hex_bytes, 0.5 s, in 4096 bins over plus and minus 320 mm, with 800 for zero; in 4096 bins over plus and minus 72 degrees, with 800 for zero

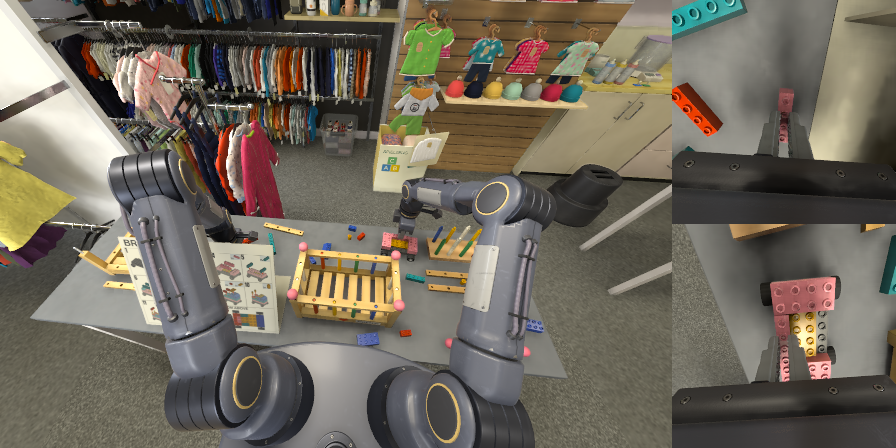R 245 703 516, 1 100 -1, -22 -1 -98, 9. L -346 737 426, 0 100 0, -5 0 -100, 9. Base. Camera 770, 0 78 63, 100 0 0

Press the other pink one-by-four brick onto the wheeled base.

8047FE811800800800FFF800800800800800800FFF800800800
